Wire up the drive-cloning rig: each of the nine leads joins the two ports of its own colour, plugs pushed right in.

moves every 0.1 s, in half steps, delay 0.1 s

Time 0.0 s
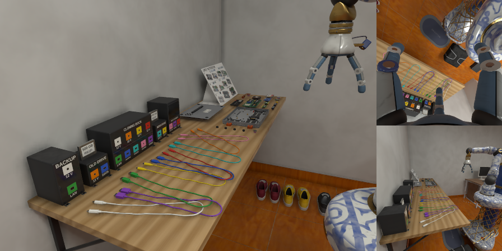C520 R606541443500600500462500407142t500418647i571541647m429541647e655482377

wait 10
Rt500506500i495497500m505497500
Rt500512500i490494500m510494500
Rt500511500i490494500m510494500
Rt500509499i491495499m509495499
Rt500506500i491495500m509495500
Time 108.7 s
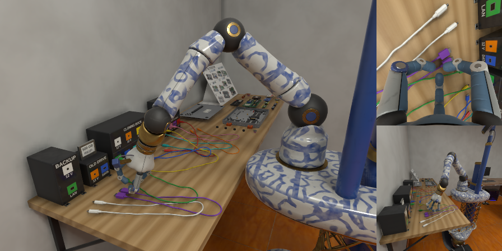C520 R447612423457590510476478595017t500483633i514509633m486509633e527502450

R480534506500508500500
R484528507500508500500
R489518507
R493510503
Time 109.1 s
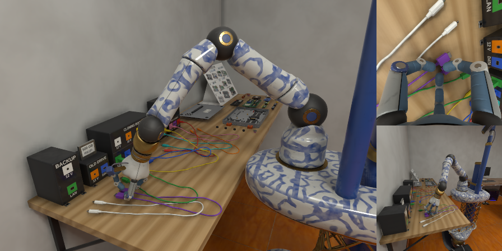C520 R443619424458590513482478596017t500483633i514509633m486509633e522508449

hold
hold
hold
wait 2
R495510504497502501500
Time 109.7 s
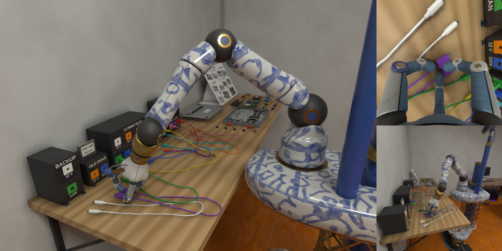C520 R443620424458590513482478596017t500483633i514509633m486509633e521509449

R492518502
R490516496500496500500
R492508490500490500500
R495506492500492500500
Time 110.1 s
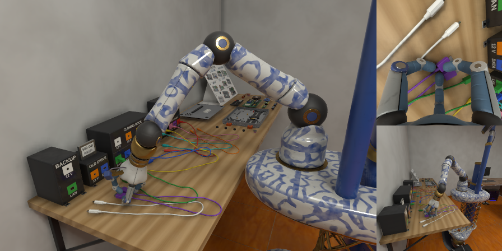C520 R441622423458590512482478596017t500483633i514509633m486509633e520511448

R498508499
R500508504
R500508504t500499501m499499500
Rm499499500
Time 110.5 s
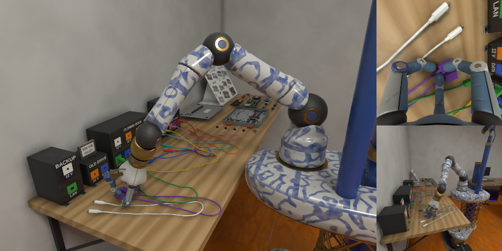C520 R441622422457590511479478595017t500484632i514509633m486509633e520511449

Rt500502500i498498500m502498500
Rt500505500i496497500m504497500
Ri496497500
Rt500505500i496498500m504497500
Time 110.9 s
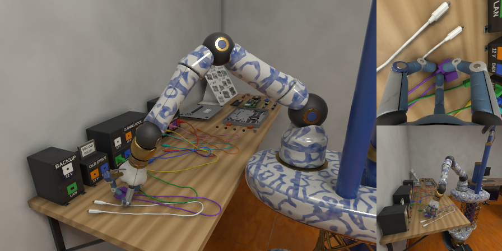C520 R441623422457590511479478595014t500485633i513507633m487509633e520511449

Rt500501499i497499498m503498498
Rt500503498i494497497m506496496
Rt500503497i493497496m507496495
R496502502t500503498
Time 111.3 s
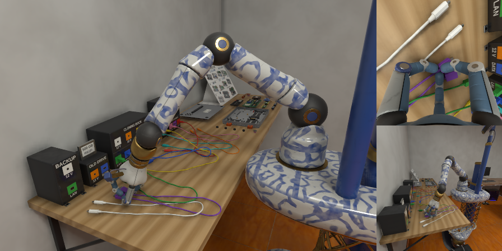C520 R441623423457590511479478595008t500489632i511506631m488507633e520511449

R497496501i496498499
R499490502
R500482504t500503499
R500476504m504496497
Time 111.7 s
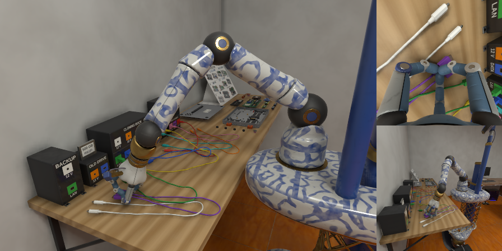C520 R441621422457590511478478595002t500490631i506503629m491507632e520510449

R498470503
R499472502
R500478504
R500488504
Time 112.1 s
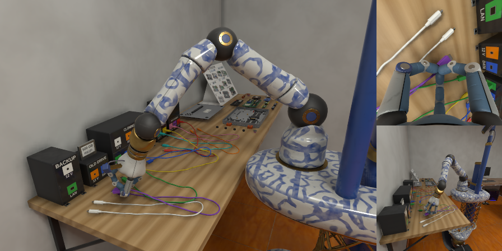C520 R441615422457590511478478595002t500490632i506503630m491507632e523507450

hold
Rm504496498
hold
hold
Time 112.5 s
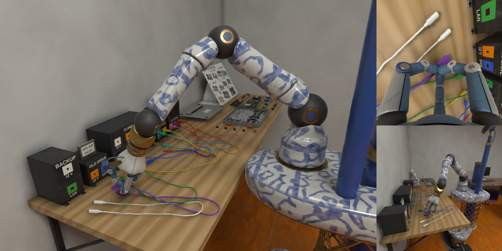C520 R441613423457590511479478595002t500490632i506503630m492507632e523507451

Rt500502499i499500501m503497498
Ri500500501m502497498
R499502502t500501499i501501501m501498498
Rm501498499
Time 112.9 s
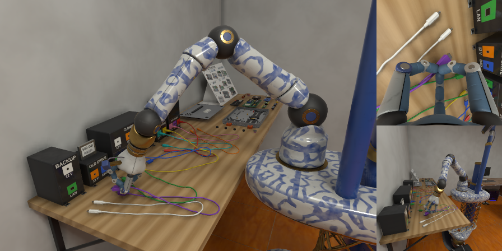C520 R441613423457590511479478595002t500490632i506503631m492506633e523507451

Rt500501500m500498499
R500494507500506500500i501501501
R503484514503514502500m500499499
R506472520507522504500
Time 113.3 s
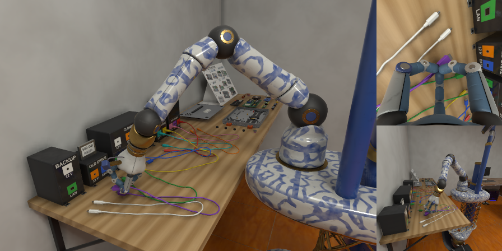C520 R441612423458590512480478596003t500490633i507504631m491506633e524506451

R508464526509530505500
R508462529510534506500t500500499
R508462526509534508500m501499500
R508462526510532511500i501500501
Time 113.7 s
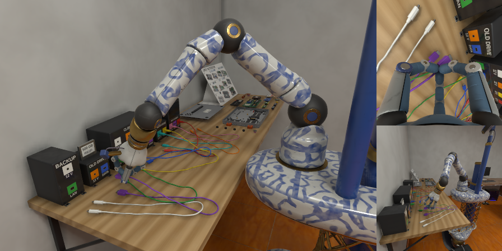C520 R443605428458587526501472596004t500490633i507504631m491506633e527502446

R508464529512532512500m501499499
R510464534512530512500t500502499i499499499m502499498
R512464538511530513500
R517464545512530514500
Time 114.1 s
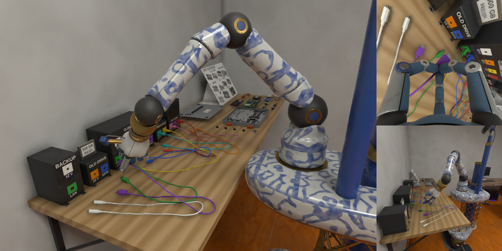C520 R445596434458580543527466590004t500489632i508504632m491506633e530498441

R519466556511530516500
R521472569509526515500
R526480584507522511500
R528486592503518507500
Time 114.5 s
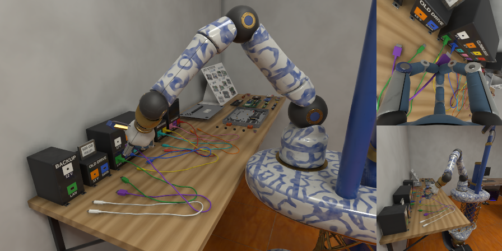C520 R449588447460572557550464579003t500490632i507504631m492507632e535494439

R530492593500514504500
R530496593498512503500
R530496593499510502500
R530496593499510502500
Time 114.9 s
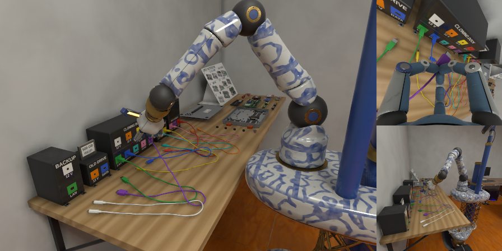C520 R456585467464569562560466573003t500490632i507504631m492507632e540490445

R532496594499512502500
R532496594499512502500
R530496593498510503500
R530498593498506503500
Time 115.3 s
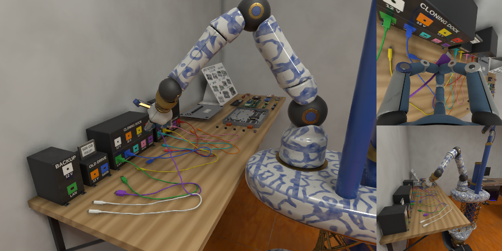C520 R463583487468569565566468568003t500490632i507504631m492507632e545488450

R532504594499500502500
R531512591499492502500
R529518590500484500500
R525524581500476500500
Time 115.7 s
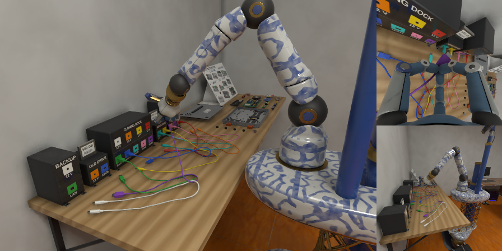C520 R470584507466569564567470568003t500490632i507504631m492507632e549486456

R520532566498472499500
R511544540497470498500
R498556508498466496500
R487562487499464497500
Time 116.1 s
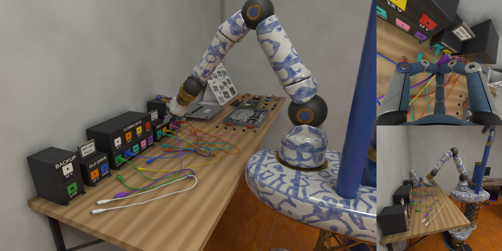C520 R474590520455570555552471580003t500490632i507504631m492507632e551487464

R483562482498464499500
R482562484499464502500
R480564483502464504500
R470556491501468505500
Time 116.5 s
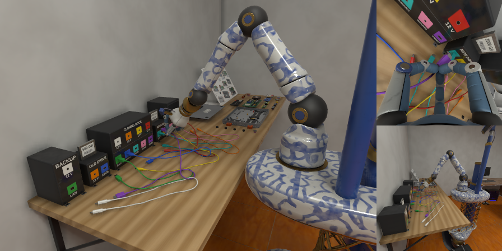C520 R470604516443571541529471591003t500490632i507504631m492507632e552494479

R460548504501478505500
R461536514501488503500
R469522512
R483510508
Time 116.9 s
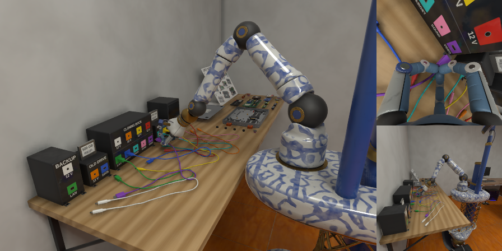C520 R463614516435569531514470594003t500490632i507504631m492507632e550504492

hold
hold
R498502503
hold
hold
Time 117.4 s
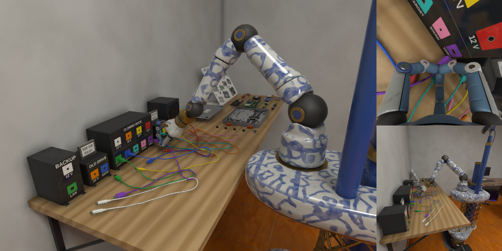C520 R461614516435569531514470595003t500490632i507504631m491507632e549506492

hold
R493500503500496500500
R487498502500494500500
R488498504500494500500
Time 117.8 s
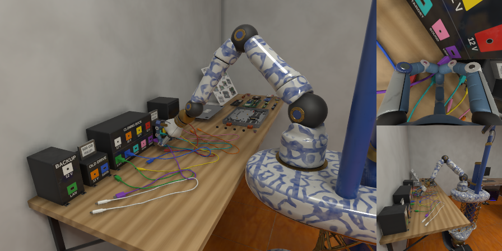C520 R460614516434569530512470595003t500490632i507504631m491507632e549506493

R490500505
R491502506
R491506506
R493508507
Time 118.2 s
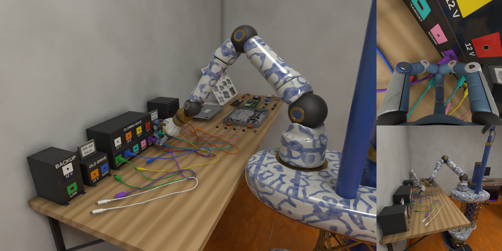C520 R458614517434569529510470595003t500490632i507504631m491506632e549506493

R495508509
R496508510
R496508510
R495504509
